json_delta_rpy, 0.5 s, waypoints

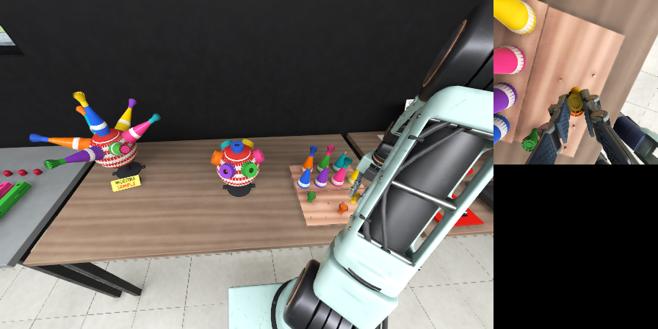R 367 -313 94, 0 -1 -100, -83 -56 0, 19. Base. Camera 1 129 660, 70 -5 -71, -7 -100 0

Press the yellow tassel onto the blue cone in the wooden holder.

{"arm": {"position": {"x": 106.3, "y": 110.7, "z": 90.2}, "rotation": {"roll": 0.2, "pitch": -0.1, "yaw": 0.0}, "grip": 0.11}, "base": {"forward": 0.0, "left": 0.1, "turn_left": 0.0}}
